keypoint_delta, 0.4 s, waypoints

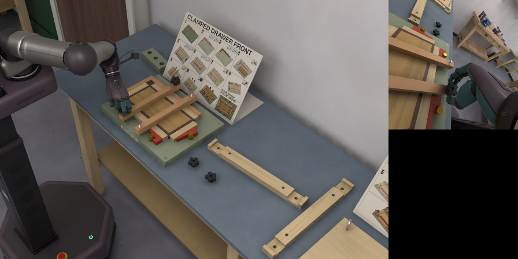R -273 1343 1444, 0 100 -1, 37 -1 -93, 32, tips 11 18 124, 26 65 126, 6 65 126, -10 43 56, -22 42 51. Base. Camera 1440, 0 71 70, 100 0 0

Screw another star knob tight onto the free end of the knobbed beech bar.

R500500500502499485496500515t515533490i496481493m499477489r500499500l500500500 B500500500
